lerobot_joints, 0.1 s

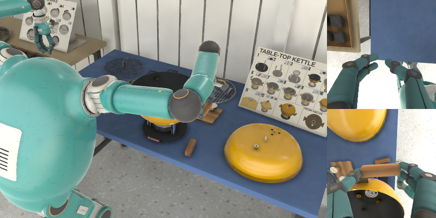R joints 122 125 -89 116 -73 95 18, 338 -484 228, 0 1 -100, -100 0 0, 84, tips 0 -53 145, 12 47 146, -12 48 146. L joints 95 111 -53 123 -66 95 -48, 370 368 251, 0 -1 -100, 2 -100 1, 14, tips 0 16 145, 12 -15 146, -12 -15 146. Torso joints 405. Base. Camera -687 -913 987, 71 42 -57, 51 -86 -1
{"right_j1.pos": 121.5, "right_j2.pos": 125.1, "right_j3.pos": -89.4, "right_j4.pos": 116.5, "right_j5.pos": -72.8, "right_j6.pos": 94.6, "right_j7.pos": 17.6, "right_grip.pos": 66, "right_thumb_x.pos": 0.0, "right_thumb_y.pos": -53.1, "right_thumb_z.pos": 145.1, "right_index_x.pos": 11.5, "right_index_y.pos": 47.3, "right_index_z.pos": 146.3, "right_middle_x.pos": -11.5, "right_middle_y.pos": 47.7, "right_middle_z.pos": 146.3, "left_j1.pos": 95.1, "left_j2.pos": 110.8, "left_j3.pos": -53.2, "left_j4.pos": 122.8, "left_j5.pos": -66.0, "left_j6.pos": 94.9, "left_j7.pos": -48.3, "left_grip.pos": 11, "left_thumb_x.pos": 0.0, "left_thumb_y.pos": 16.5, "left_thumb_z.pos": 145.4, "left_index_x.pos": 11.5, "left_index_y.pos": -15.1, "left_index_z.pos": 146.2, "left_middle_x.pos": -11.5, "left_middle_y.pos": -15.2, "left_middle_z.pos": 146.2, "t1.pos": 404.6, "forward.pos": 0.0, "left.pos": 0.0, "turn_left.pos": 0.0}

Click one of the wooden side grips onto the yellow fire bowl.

{"right_j1.pos": 121.5, "right_j2.pos": 116.4, "right_j3.pos": -86.2, "right_j4.pos": 112.2, "right_j5.pos": -71.2, "right_j6.pos": 96.3, "right_j7.pos": 22.2, "right_grip.pos": 54, "right_thumb_x.pos": 0.0, "right_thumb_y.pos": -21.4, "right_thumb_z.pos": 141.7, "right_index_x.pos": 11.5, "right_index_y.pos": 21.5, "right_index_z.pos": 143.3, "right_middle_x.pos": -11.5, "right_middle_y.pos": 22.9, "right_middle_z.pos": 143.3, "left_j1.pos": 95.2, "left_j2.pos": 110.8, "left_j3.pos": -53.1, "left_j4.pos": 122.8, "left_j5.pos": -65.9, "left_j6.pos": 94.9, "left_j7.pos": -48.3, "left_grip.pos": 12, "left_thumb_x.pos": 0.0, "left_thumb_y.pos": 16.7, "left_thumb_z.pos": 145.4, "left_index_x.pos": 11.5, "left_index_y.pos": -14.8, "left_index_z.pos": 146.4, "left_middle_x.pos": -11.5, "left_middle_y.pos": -15.7, "left_middle_z.pos": 146.4, "t1.pos": 404.4, "forward.pos": -0.1, "left.pos": 0.1, "turn_left.pos": 0.0}
